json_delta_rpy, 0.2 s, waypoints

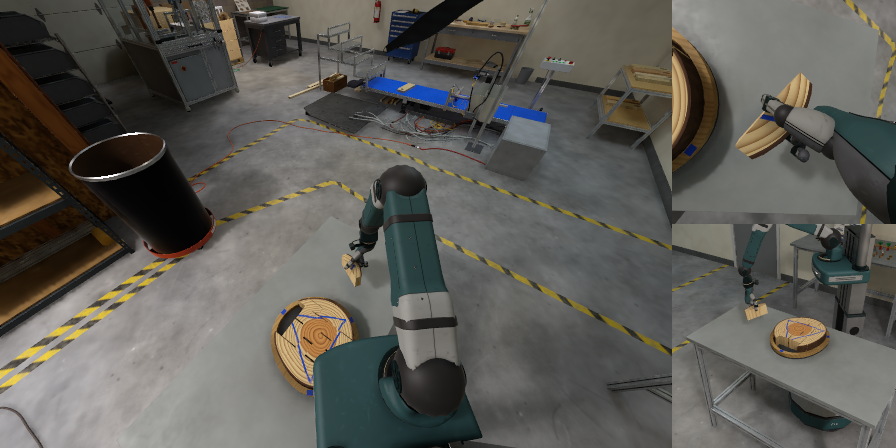R 468 -17 125, -70 -15 -70, 67 22 -71, 0, tips 83 74 81, 22 52 77, 5 42 80. Base. Camera 17 163 976, 65 -8 -76, -12 -99 0

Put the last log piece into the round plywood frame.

{"arm": {"position": {"x": -10.7, "y": 47.8, "z": -0.1}, "rotation": {"roll": 2.5, "pitch": 1.3, "yaw": 22.6}, "thumb": {"thumb_x": -8.5, "thumb_y": 5.7, "thumb_z": 0.7}, "index": {"index_x": -0.2, "index_y": -0.5, "index_z": -0.3}, "middle": {"middle_x": 0.0, "middle_y": 0.7, "middle_z": 0.0}}}
